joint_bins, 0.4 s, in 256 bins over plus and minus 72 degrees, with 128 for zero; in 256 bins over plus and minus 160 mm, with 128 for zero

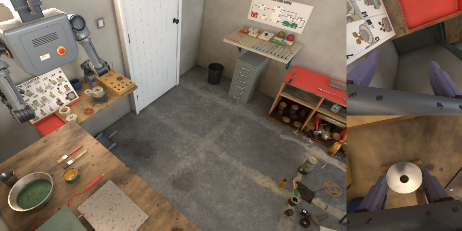R joints -16 7 14 88 -34 -71 -70, 295 -344 39, 0 0 -100, -100 0 0, 65. L joints -31 6 -5 126 25 -95 42, 250 265 198, 0 0 -100, -87 50 0, 94. Torso joints 650. Base. Camera -1294 384 1266, 44 -54 -72, -76 -65 1

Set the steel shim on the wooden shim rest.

128 128 127 127 129 129 128 170 128 128 128 128 128 128 128 255 128 128 128 128
